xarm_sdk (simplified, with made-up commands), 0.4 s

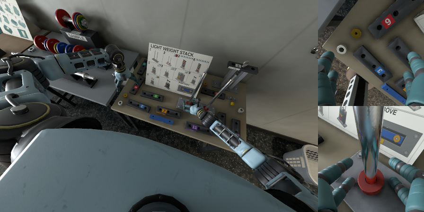R 526 -53 37, 65 55 -52, 65 -76 0, 55, tips 19 -36 131, 19 36 131, -19 39 131, -19 -36 131. L 443 361 161, 0 0 -100, 71 -71 0, 112, tips 19 66 131, 19 -66 131, -19 -66 131, -19 66 131. Base. Camera 112 23 713, 42 15 -90, 34 -94 0
right.set_servo_cartesian([526.3, -53.2, 37.4, -179.9, -58.4, 40.3])
right.set_gripper_position(422)
right.move_thumb(18.6, -35.8, 130.7)
right.move_index(18.6, 35.9, 130.9)
right.move_middle(-18.6, 39.3, 130.7)
right.move_ring(-18.6, -35.9, 130.8)
left.set_servo_cartesian([443.1, 360.7, 160.6, 179.8, 0.0, 45.1])
left.set_gripper_position(850)
left.move_thumb(18.6, 66.1, 131.0)
left.move_index(18.6, -66.1, 131.0)
left.move_middle(-18.6, -66.1, 131.0)
left.move_ring(-18.6, 66.1, 131.0)
base.move(0.0, 0.0, 0.0)

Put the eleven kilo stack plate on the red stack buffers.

right.set_servo_cartesian([517.6, -60.8, 45.4, -179.8, -58.5, 40.2])
right.set_gripper_position(426)
right.move_thumb(18.6, -36.0, 130.7)
right.move_index(18.6, 36.3, 130.9)
right.move_middle(-18.6, 36.3, 130.7)
right.move_ring(-18.6, -36.4, 130.8)
left.set_servo_cartesian([443.1, 360.8, 160.6, 179.8, 0.0, 45.1])
base.move(0.1, -0.1, 0.0)
